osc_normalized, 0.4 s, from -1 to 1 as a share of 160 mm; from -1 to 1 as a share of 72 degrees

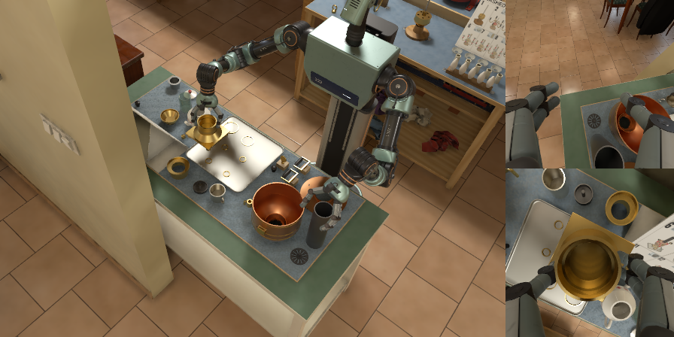R 482 -381 212, 23 12 -97, 49 -87 0, 76, tips 0 -50 145, 12 43 147, -12 43 146. L 660 277 388, 69 -18 -70, -26 -97 -1, 89, tips 0 54 146, 12 -52 147, -12 -52 147. Base. Camera 1421 591 1664, -48 -37 -80, -64 77 4

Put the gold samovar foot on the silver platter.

[0.013, 0.007, -0.004, 0.000, 0.000, 0.000, 0.03, 0.000, 0.000, 0.000, 0.000, 0.000, 0.000, 0.000, 0.000, 0.000, 0.016, 0.009, -0.011, 0.000, 0.000, 0.000, -0.41, 0.000, 0.000, 0.000, 0.000, 0.000, 0.000, 0.000, 0.000, 0.000, 0.003, 0.002, 0.000]
